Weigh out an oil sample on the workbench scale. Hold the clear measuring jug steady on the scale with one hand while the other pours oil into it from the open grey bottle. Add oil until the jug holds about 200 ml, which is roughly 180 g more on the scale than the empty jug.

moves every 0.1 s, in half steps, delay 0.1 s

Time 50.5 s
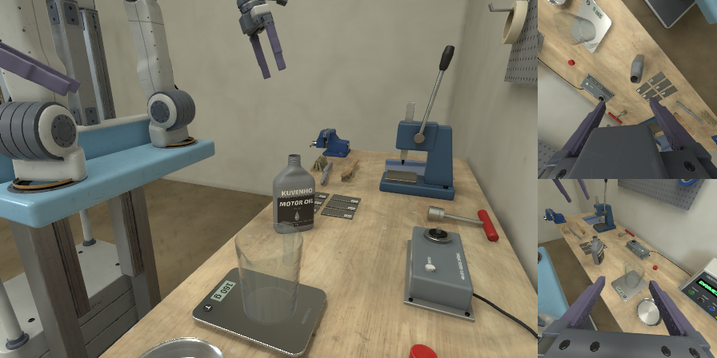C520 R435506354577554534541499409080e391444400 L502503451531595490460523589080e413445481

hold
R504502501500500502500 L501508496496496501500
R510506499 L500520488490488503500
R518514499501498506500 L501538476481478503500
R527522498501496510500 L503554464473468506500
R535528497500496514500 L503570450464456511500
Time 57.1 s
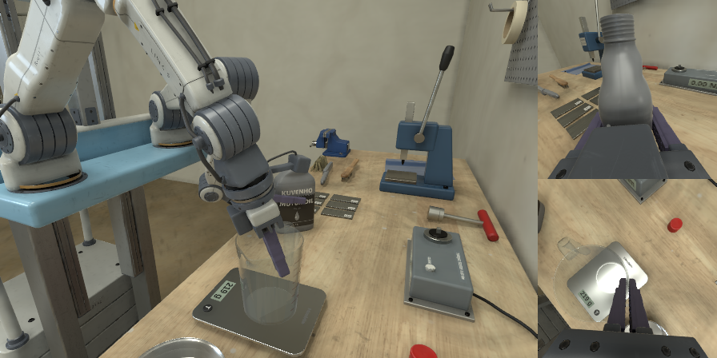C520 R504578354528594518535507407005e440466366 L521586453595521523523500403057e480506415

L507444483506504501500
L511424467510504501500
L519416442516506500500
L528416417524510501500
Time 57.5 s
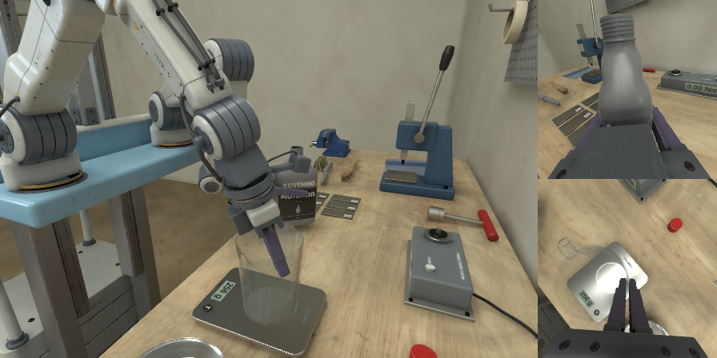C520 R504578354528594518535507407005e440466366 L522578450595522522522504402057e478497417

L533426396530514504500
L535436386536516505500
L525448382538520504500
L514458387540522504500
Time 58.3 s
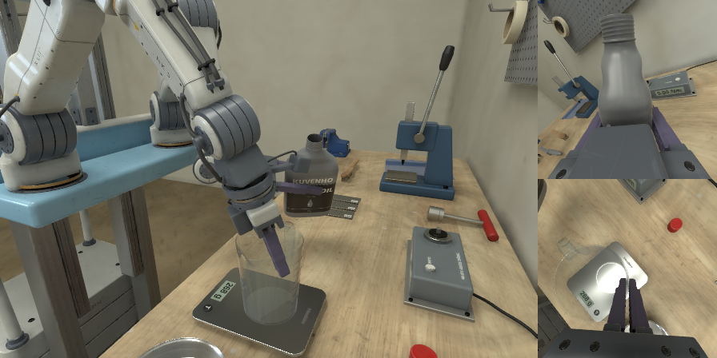C520 R504578354528594518535507407005e440466366 L527561417598519511502543410057e461477419

L461488436541526496500
L456490441541526496500
L455494447541526494500
L457494451541524494500
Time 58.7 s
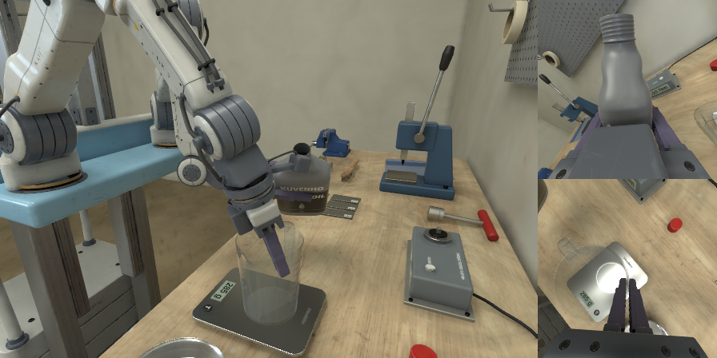C520 R504578354528594518535507407005e440466366 L521560406599516500490563423057e455477415

L461498460540520492500
L468498467540518492500
L479502481538514491500
L485504490536510491500
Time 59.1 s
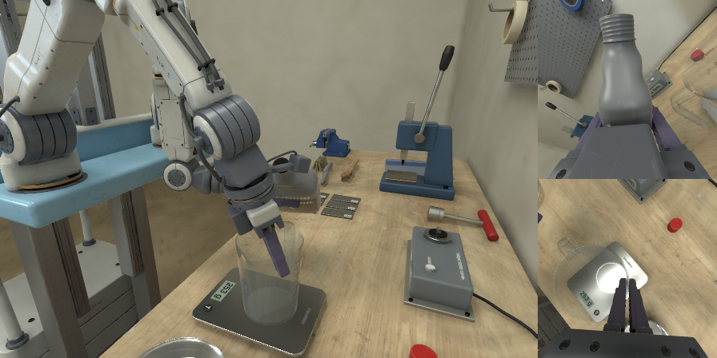C520 R504578354528594518535507407005e440466366 L515560399599513492485579441057e450478412

L494506499532504490500
L497506504528502490500
L501504508525500492500
L501504508523500493500
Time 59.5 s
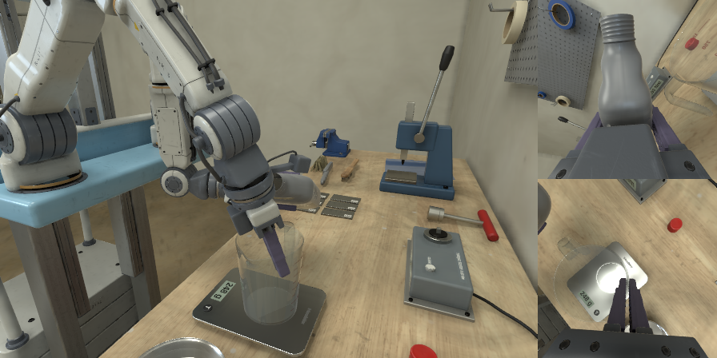C520 R504578354528594518535507407005e440466366 L514561399599509491488590457057e449482409

L501502506519500495500
L499502504517500496500
L499500504513500496500
L499498504513500496500
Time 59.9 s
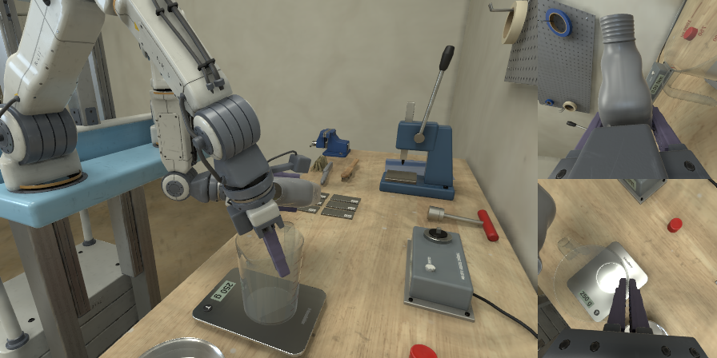C520 R504578354528594518535507407005e440466366 L514562400599508491490593466057e450484408

L500498502
L500498502508500497500
hold
L500498500506500499500
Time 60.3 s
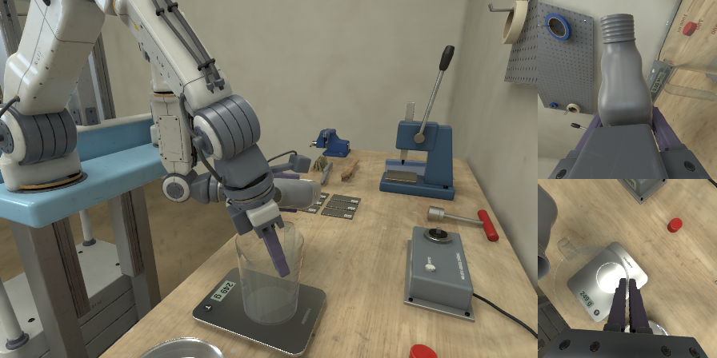C520 R504578354528594518535507407005e440466366 L514562400599506492491595471057e450485408

L500496500504500499500
hold
hold
hold
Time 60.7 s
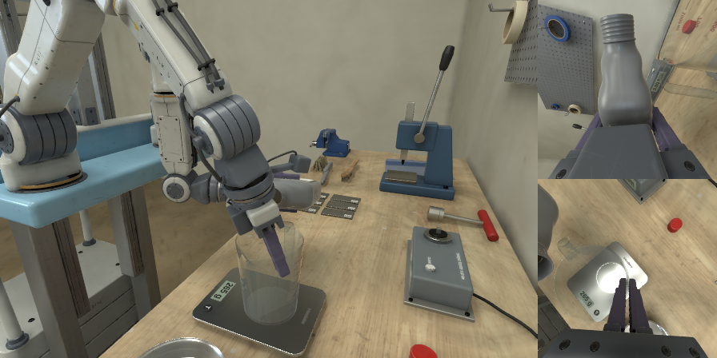C520 R504578354528594518535507407005e440466366 L514562400599506492492596472057e450485408

hold
hold
hold
hold
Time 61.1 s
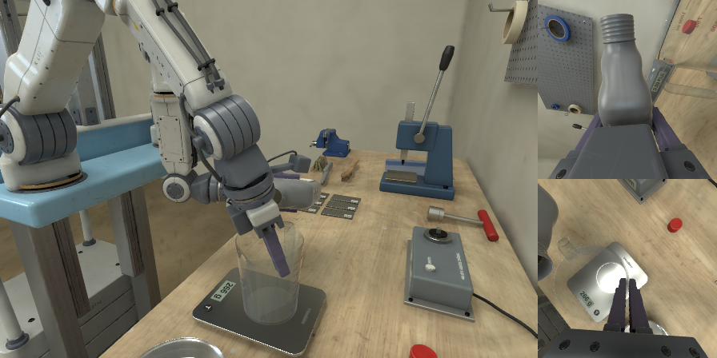C520 R504578354528594518535507407005e440466366 L514562400599506492492596472057e450485408

hold
hold
L500498502507500497500
L500498502511500496500
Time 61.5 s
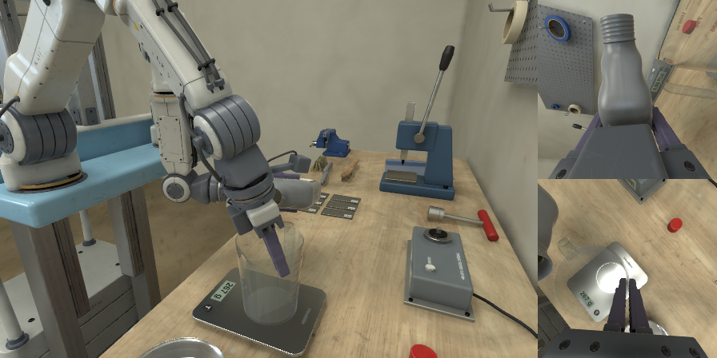C520 R504578354528594518535507407005e440466366 L514562400599506492492596472057e450485408

L500498502517500494500
L500498502517500494500
L500496502517500494500
L500496502515500496500
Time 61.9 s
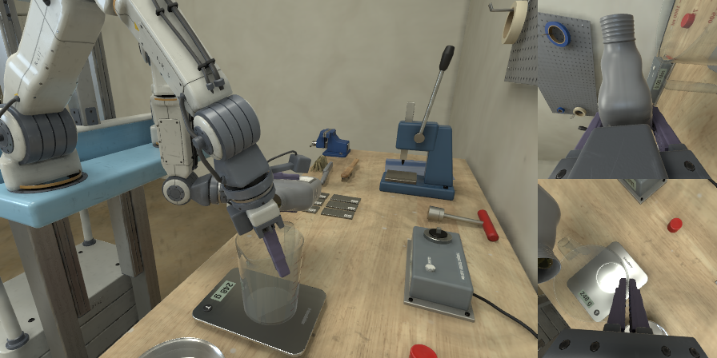C520 R504578354528594518535507407005e440466366 L514563401600504492494598480057e450486407

L500496500511500496500
L500496500508500497500
hold
L500496500504500499500
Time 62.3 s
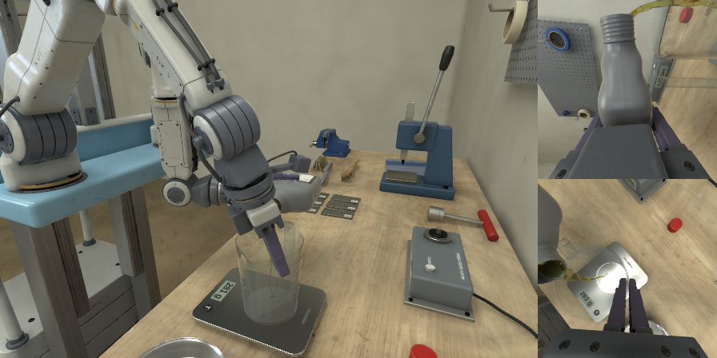C520 R504578354528594518535507407005e440466366 L514563401600503492496599485057e450487407

hold
hold
hold
hold
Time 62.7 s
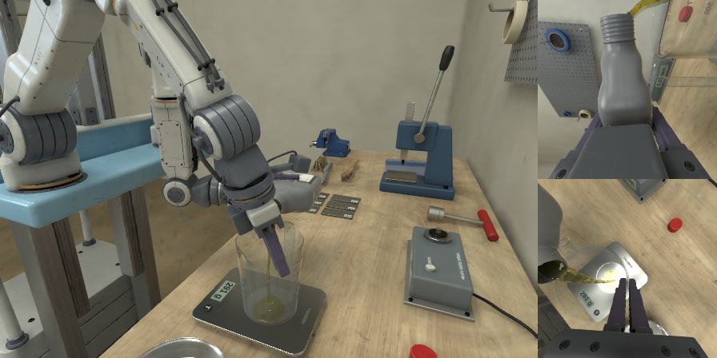C520 R504578354528594518535507407005e440466366 L514562401600503492496599486057e450487407

L498496502502500498500
L498496502504500499500
hold
L500496500504500499500
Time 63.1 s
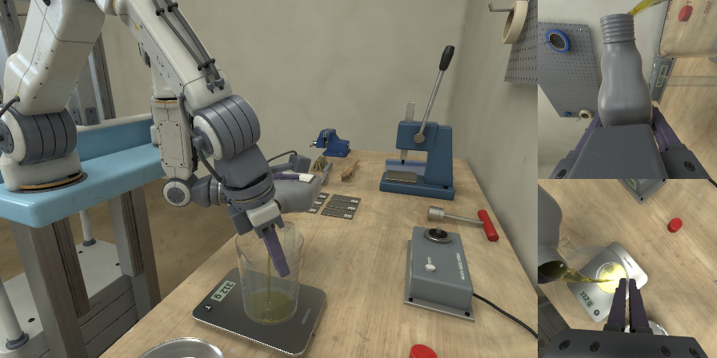C520 R504578354528594518535507407005e440466366 L514562401600503493496599487057e450487407

L500496500504500499500
L500496500504500499500
L500496500504500499500
L500496500504500499500
